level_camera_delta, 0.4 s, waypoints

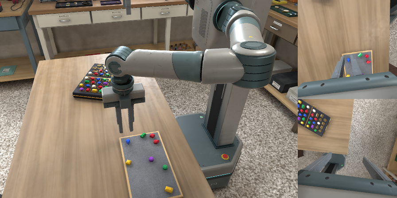R -121 370 1316, 0 100 0, -21 0 98, 128. L -80 568 585, -1 100 1, 97 0 24, 24. Base. Camera 629, 0 60 80, 100 0 0

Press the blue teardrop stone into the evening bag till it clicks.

R500500500500500500500 L508521474499505500500 B500501500
